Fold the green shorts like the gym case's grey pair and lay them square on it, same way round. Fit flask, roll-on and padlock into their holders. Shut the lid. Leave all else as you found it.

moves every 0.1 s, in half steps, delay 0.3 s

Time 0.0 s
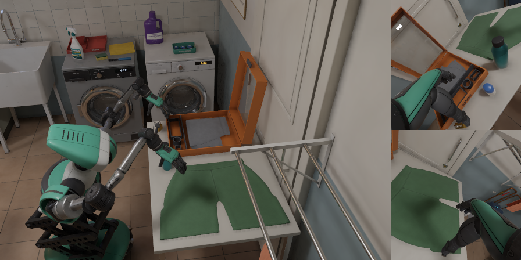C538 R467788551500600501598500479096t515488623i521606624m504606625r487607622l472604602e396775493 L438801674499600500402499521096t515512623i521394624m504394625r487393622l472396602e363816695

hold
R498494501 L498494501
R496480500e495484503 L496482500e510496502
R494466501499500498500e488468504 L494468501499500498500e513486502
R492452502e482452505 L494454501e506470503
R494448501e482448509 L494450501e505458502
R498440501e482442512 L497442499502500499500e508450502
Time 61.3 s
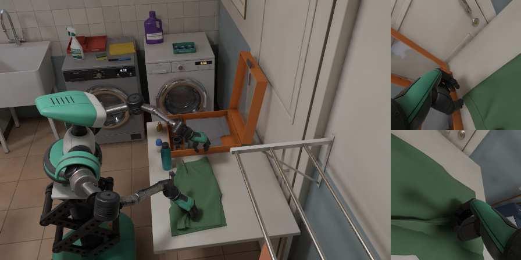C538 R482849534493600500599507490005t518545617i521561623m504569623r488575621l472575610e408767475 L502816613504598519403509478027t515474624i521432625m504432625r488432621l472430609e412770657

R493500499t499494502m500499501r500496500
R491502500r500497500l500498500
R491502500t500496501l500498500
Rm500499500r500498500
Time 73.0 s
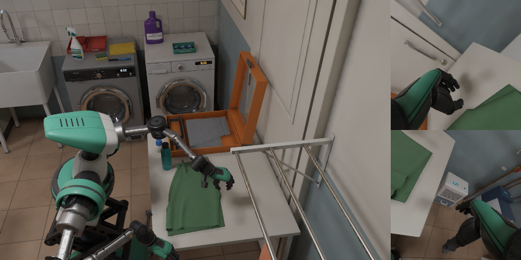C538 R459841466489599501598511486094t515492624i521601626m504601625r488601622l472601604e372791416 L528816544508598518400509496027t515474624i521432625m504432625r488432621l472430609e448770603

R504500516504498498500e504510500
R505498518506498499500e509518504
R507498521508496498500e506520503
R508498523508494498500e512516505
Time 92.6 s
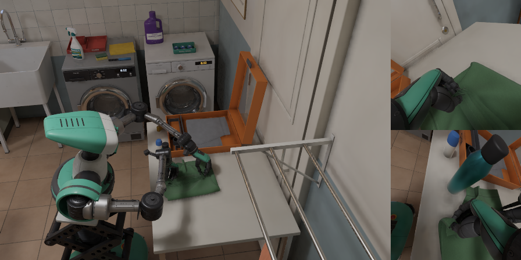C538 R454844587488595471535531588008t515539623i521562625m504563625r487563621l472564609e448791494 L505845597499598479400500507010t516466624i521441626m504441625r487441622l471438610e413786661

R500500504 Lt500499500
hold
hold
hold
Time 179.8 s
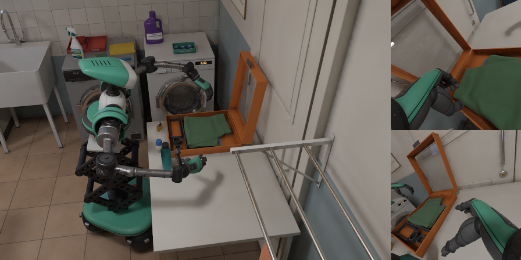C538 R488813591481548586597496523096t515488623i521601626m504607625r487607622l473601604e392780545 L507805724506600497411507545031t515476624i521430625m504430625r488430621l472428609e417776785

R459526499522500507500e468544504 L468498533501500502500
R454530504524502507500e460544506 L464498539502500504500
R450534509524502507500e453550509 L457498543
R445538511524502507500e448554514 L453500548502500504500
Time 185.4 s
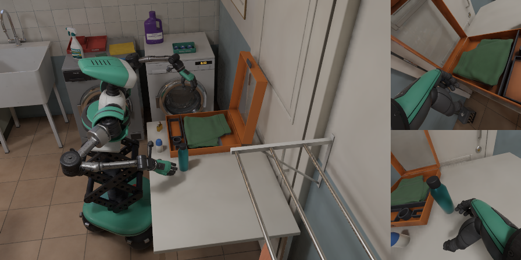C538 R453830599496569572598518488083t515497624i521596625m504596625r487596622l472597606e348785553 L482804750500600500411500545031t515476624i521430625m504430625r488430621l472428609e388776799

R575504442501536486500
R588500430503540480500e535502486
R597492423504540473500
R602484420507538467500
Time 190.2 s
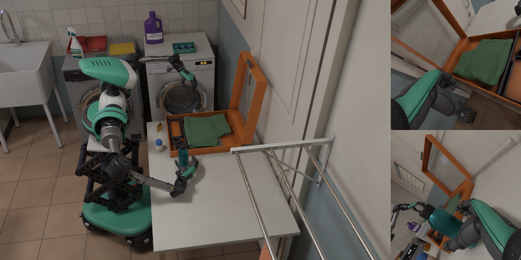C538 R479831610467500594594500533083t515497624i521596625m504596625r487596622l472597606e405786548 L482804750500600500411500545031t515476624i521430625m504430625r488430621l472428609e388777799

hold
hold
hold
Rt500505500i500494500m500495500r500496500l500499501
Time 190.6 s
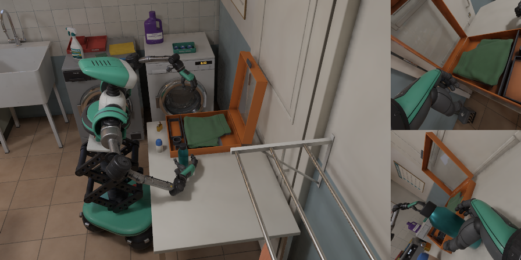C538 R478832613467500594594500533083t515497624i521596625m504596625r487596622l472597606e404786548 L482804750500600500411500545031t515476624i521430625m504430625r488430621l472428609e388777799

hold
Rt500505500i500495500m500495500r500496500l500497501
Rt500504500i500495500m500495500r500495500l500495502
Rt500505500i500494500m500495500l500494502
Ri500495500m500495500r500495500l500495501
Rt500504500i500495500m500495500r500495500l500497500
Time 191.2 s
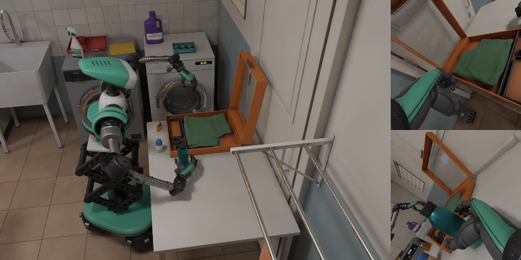C538 R478832613467500594594500533073t515502624i521590625m504591625r487592622l473594607e404786548 L482804750500600500411500545031t515476624i521430625m504430625r488430621l472428609e388777799

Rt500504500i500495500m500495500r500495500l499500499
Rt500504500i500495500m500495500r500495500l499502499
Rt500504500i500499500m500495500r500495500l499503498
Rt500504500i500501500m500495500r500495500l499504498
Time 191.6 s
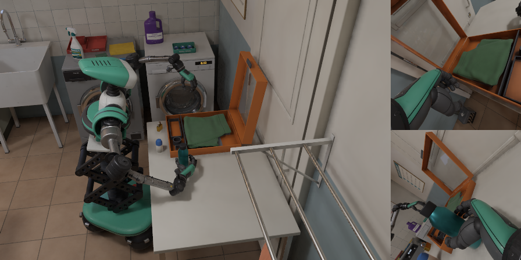C538 R478832613467500594594500533061t515507624i521583625m504585625r487586622l474584611e404786548 L482804750500600500411500545031t515476624i521430625m504430625r488430621l472428609e388777799

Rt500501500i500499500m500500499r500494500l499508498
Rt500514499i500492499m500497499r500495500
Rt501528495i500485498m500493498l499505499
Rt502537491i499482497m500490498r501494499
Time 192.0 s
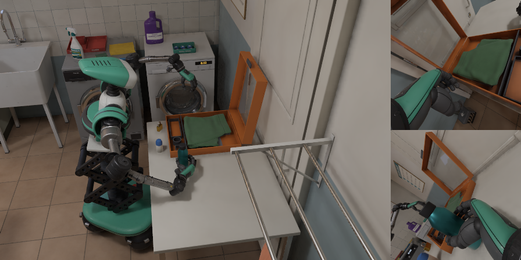C538 R478832613467500594594500533054t515511624i521581625m504580626r487580622l473582611e404786548 L482804750500600500411500545031t515476624i521430625m504430625r488430621l472428609e388777799

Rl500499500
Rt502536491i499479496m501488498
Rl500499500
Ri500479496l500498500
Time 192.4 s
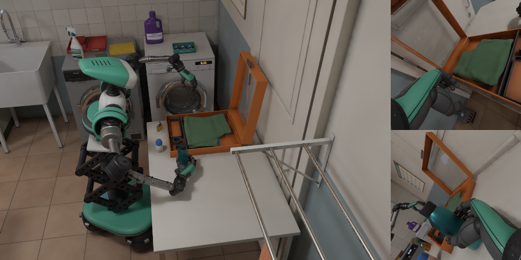C538 R478832613467500594594500533050t516513624i521579625m504579625r487578622l472589609e404786548 L482804750500600500411500545031t515476624i521430625m504430625r488430621l472428609e388777799

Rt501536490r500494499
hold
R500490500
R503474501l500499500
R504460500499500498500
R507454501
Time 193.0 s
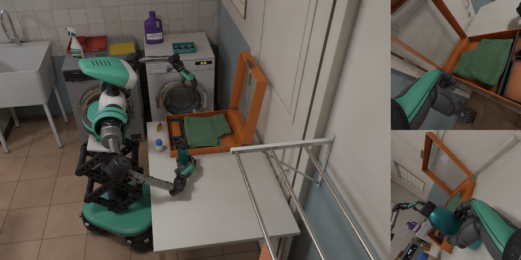C538 R478832613467500594594500533050t516513624i521578625m504578625r487578622l472586609e404786548 L482804750500600500411500545031t515476624i521430625m504430625r488430621l472428609e388777799

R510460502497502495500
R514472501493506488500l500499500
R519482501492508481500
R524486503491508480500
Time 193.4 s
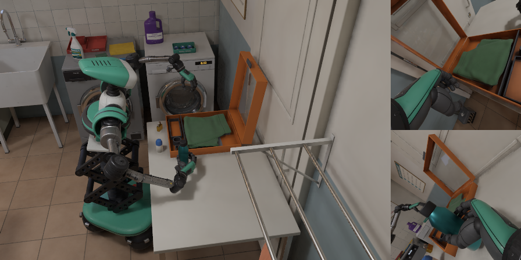C538 R479825613467501594594500533050t516513624i521578625m504578625r487578622l472585609e402784547 L482804750500600500411500545031t515476624i521430625m504430625r488430621l472428609e388777799

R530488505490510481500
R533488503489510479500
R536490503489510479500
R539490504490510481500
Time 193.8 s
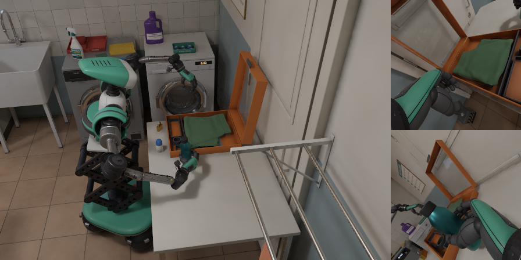C538 R483821613472509595595491529050t516513624i521578625m504578625r487578622l473584609e400784546 L482804750500600500411500545031t515476624i521430625m504430625r488430621l472428609e388777799

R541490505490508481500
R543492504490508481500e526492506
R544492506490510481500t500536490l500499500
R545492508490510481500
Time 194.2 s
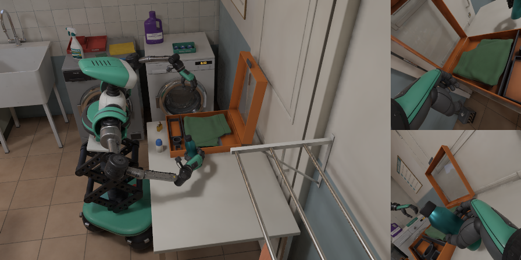C538 R491819614481520596595479523050t516513624i521578625m504578625r487578622l473584609e403784547 L482804750500600500411500545031t515476624i521430625m504430625r488430621l472428609e388777799

R544496506490510481500
R544494506490510481500
R542494507490510481500
R539496509490508481500
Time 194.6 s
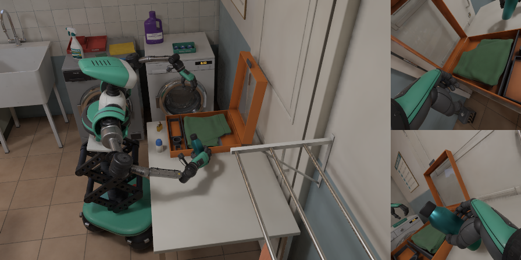C538 R500818615490530595592467520050t516513624i521578625m504578625r487578622l473583609e408783549 L482804750500600500411500545031t515476624i521430625m504430625r488430621l472428609e388777799

R537498510490510481500
R535498511489510479500
R532496510489510479500
R531498511490508481500
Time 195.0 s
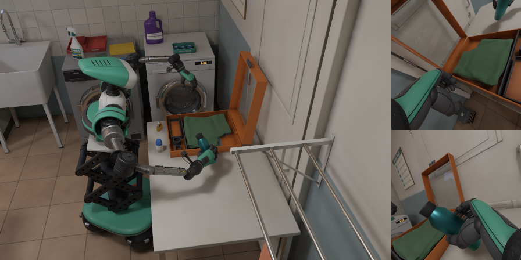C538 R510818617501537593588456517050t516513624i521578625m504578625r487578622l473583609e413783551 L482804750500600500411500545031t515476624i521430625m504430625r488430621l472428609e388777799

R531498511491508480500
R532500513490510481500
R530500513490510481500
R528500514490510481500
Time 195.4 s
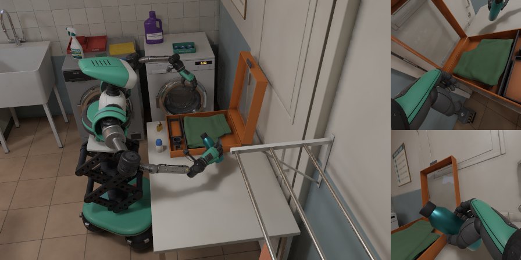C538 R517818619513544589582445515050t516513624i521578625m504578625r487578622l473583609e417784553 L482804750500600500411500545031t515476624i521430625m504430625r488430621l472428609e388777799

R530500513490510481500e520504512
R530500513490510481500
R531502515489508479500
R529504516489508479500
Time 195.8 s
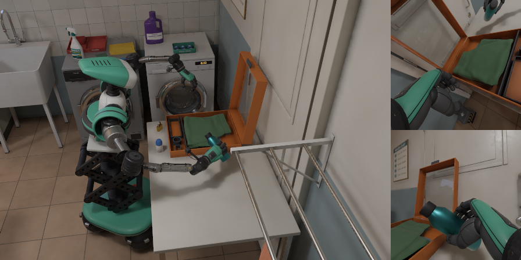C538 R524818621525547584574435514050t516513624i521578625m504578625r487578622l473583609e420786555 L482804750500600500411500545031t515476624i521430625m504430625r488430621l472428609e388777799

R527502517491510480500
R527504517490510481500
R527506517490510481500
R528506519490508481500
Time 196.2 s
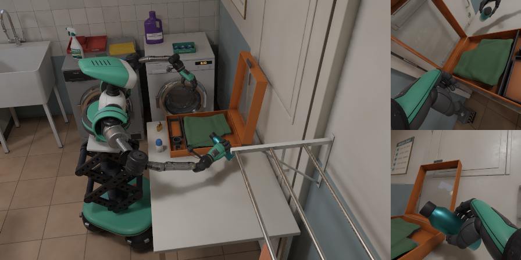C538 R531819624537549579565426516050t516513624i521578625m504578625r487578622l473583609e425788558 L482804750500600500411500545031t515476624i521430625m504430625r488430621l472428609e388777799

R528508519490510481500
R529506521489510479500
R526506520489510479500
R526506520490508481500
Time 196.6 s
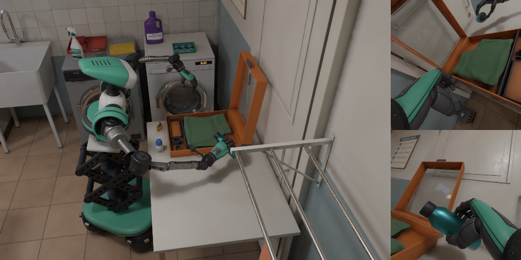C538 R538820627549549572555418517050t516513624i521578625m504578625r487578622l473583609e428792561 L482804750500600500411500545031t515476624i521430625m504430625r488430621l472428609e388777799

R526508520490508481500
R526510523491510480500
R526510523491510480500
R526510523490510481500
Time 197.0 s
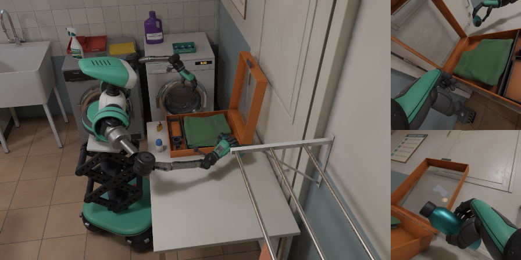C538 R544822631561546565544413520050t516513624i521578625m504578625r487578622l473583609e432797566 L482804750500600500411500545031t515476624i521430625m504430625r488430621l472428609e388777799

R523508522490508481500
R517508518492506484500e518512525
R510506510495504491500
R505500504498502496500
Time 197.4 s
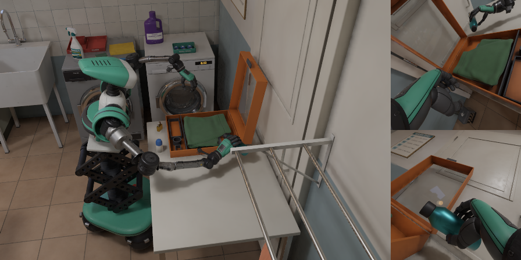C538 R550824636571541557533409524050t516513624i521578625m504578625r487578622l473583609e436803572 L482804750500600500411500545031t515476624i521430625m504430625r488430621l472428609e388777799

hold
hold
hold
R500500500498498496500
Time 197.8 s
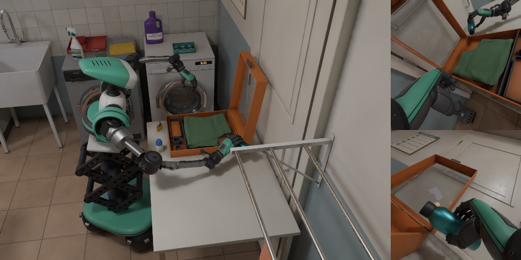C538 R553825638576538553527408527050t516513624i521578625m504578625r487578622l473583609e438805576 L482804750500600500411500545031t515476624i521430625m504430625r488430621l472428609e388777799

R502498499497496495500
R504496498498496492500
R504496498498494492500
R503498501497492490500
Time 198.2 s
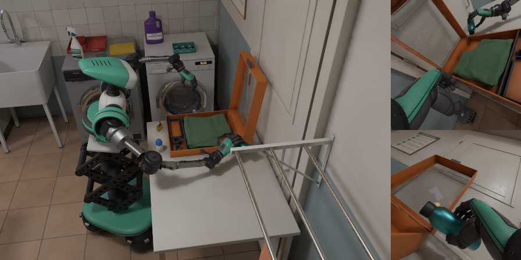C538 R553825638576537553526407528050t516513624i521578625m504578625r487578622l473583609e438804576 L482804750500600500411500545031t515476624i521430625m504430625r488430621l472428609e388777799

R503496501497492490500
R502498499497494490500
R502498499497494490500
R502496499497492490500
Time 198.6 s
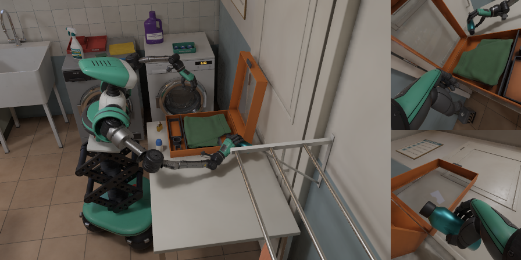C538 R554825638576534556519407530050t516513624i521578625m504578625r487578622l473583609e440804578 L482804750500600500411500545031t515476624i521430625m504430625r488430621l472428609e388777799

R504496500497492490500
R504498500495494491500
R502498499495494491500
R502496499497494490500
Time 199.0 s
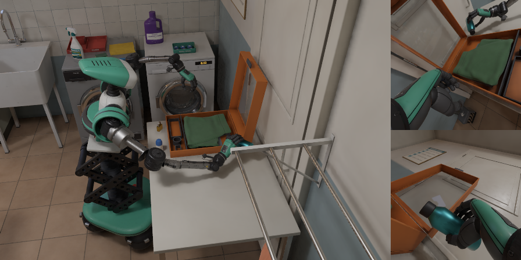C538 R555824638575530559511406533050t516513624i521578625m504578625r487578622l473583609e442804582 L482804750500600500411500545031t515476624i521430625m504430625r488430621l472428609e388777799

hold
R500498500498498496500
hold
hold
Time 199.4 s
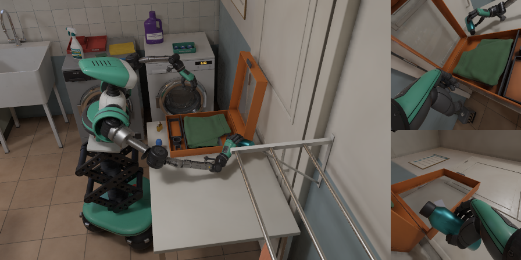C538 R555824638574526562503407536050t516513624i521578625m504578625r487578622l473583609e445804586 L482804750500600500411500545031t515476624i521430625m504430625r488430621l472428609e388777799

hold
R495490498500502504500
R487482498498504508500
R478470493497506511500
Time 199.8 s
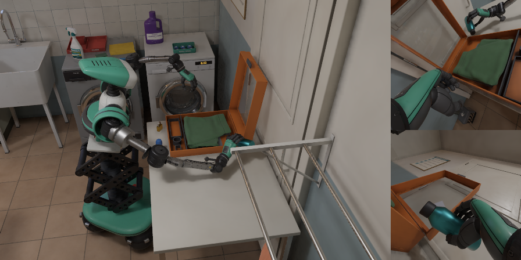C538 R555824638574526562501407537050t516513624i521578625m504578625r487578622l473583609e445804587 L482804750500600500411500545031t515476624i521430625m504430625r488430621l472428609e388777799

R473464492497508515500
R470460491495510516500
R471460493493508517500
R471460493493508517500
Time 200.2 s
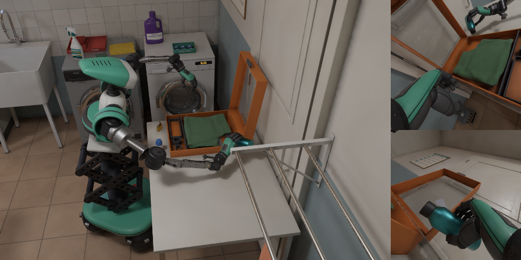C538 R553821638574530560507408538050t516513624i521578625m504578625r487578622l473583609e442802579 L482804750500600500411500545031t515476624i521430625m504430625r488430621l472428609e388777799

R472462495495508516500
R475470495496506514500
R482474496498504510500
hold
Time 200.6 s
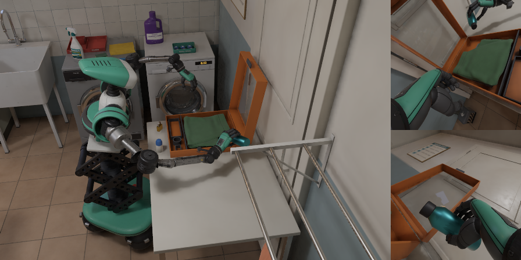C538 R547814636573542553521411541050t516513624i521578625m504578625r487578622l473583609e434796567 L482804750500600500411500545031t515476624i521430625m504430625r488430621l472428609e388777799

hold
R500500500
R498498501500500500500
R497498499
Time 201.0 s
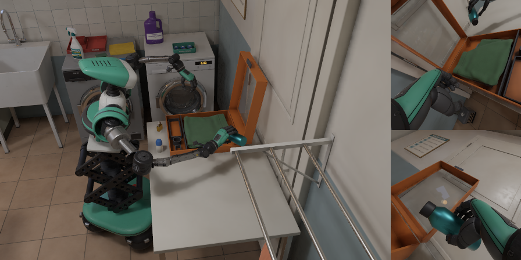C538 R543809635572548550529414541050t516513624i521578625m504578625r487578622l473583609e430793562 L482804750500600500411500545031t515476624i521430625m504430625r488430621l472428609e388777799

hold
hold
hold
R499498503
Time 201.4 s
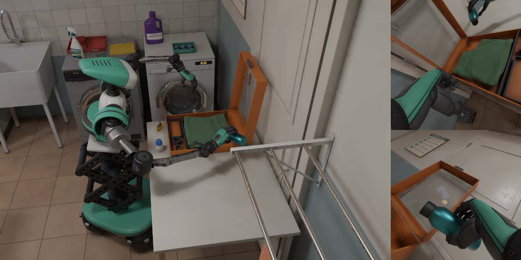C538 R543809635572548550529414541050t516513624i521578625m504578625r487578622l473583609e430793562 L482804750500600500411500545031t515476624i521430625m504430625r488430621l472428609e388777799

R499500512499500503500
R498500530496498505500
R496500552495498507500
R492502570491498509500
R486504580490498512500
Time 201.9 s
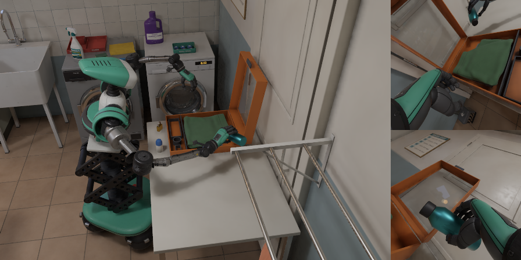C538 R543809636571550550530414542050t516513624i521578625m504578625r487578622l473583609e430793563 L482804750500600500411500545031t515476624i521430625m504430625r488430621l472428609e388777799

R480502586491496514500
R474502591490498515500
R467502595488500516500e521528534
R459504597485504519500e527504533
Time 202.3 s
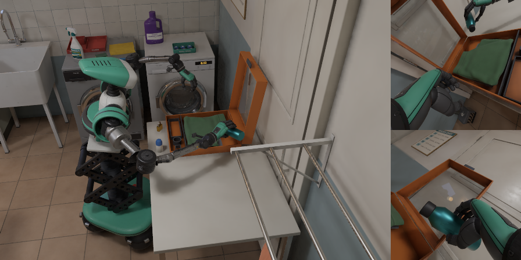C538 R541811651566558548536420548050t516513624i521578625m504578625r487578622l473583609e434794566 L482804750500600500411500545031t515476624i521430625m504430625r488430621l472428609e388777799

R448498603484508520500e537470535
R434502610483510523500e545450542
R423500607482514526500t500536491m500488497r501494499l500499500e548434551
R414504598482518530500e546434564
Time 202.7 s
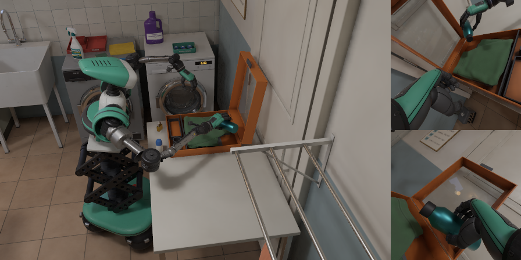C538 R534812671558570541546430554050t516513624i521578625m504578625r487578622l473583609e438798573 L482804750500600500411500545031t515476624i521430625m504430625r488430621l472428609e388777799

R408504586482522530500e541436573
R402504575483524532500e537438578
R395506563484526534500e530442581
R392504553486530533500e523448581
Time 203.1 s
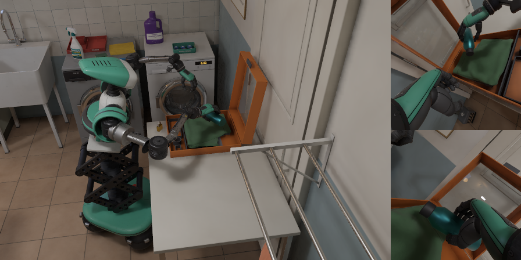C538 R517814692546585526564448556050t515513624i521578625m504578625r488578622l472582609e448787584 L482804750500600500411500545031t515476624i521430625m504430625r488430621l472428609e388777799

R387502540487532534500e516452580
R384502526488532536500e510466574
R388498512492532536500e505478561
R395496499494530535500e503490544
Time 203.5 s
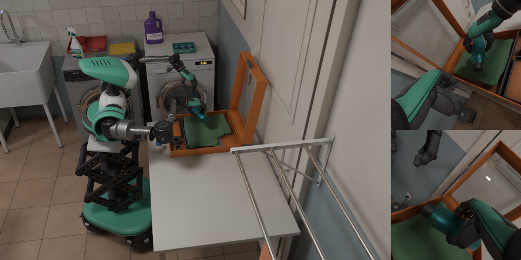C538 R495816704529595509584470545050t515513624i521578625m504578625r488578622l472582609e454775600 L482804750500600500411500545031t515476624i521430625m504430625r488430621l472428609e388777799

R409494487496528531500
R424490482498524526500
R445490482500518521500
R464492488500510513500
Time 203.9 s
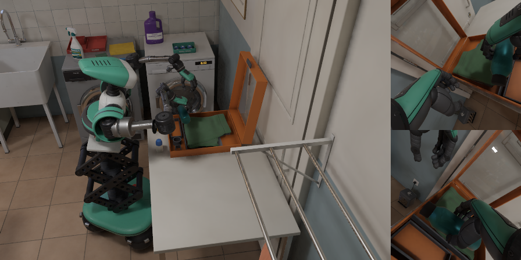C538 R471816705506600500596495526050t515513624i521578625m504578625r488578622l472582609e456770613 L482804750500600500411500545031t515476624i521430625m504430625r488430621l472428609e388777799

R485494492499504507500
hold
R500498500
hold
